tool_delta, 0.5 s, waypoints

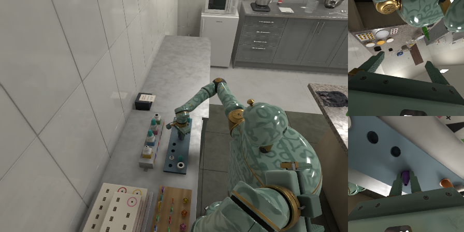R 45 994 844, 0 100 -1, -60 0 80, 20. L 281 410 188, 81 48 34, -4 -54 84, 110. Base. Camera 1846, 0 69 72, 100 0 0

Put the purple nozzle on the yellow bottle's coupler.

R518499464500500489496 L500500500 B500500500
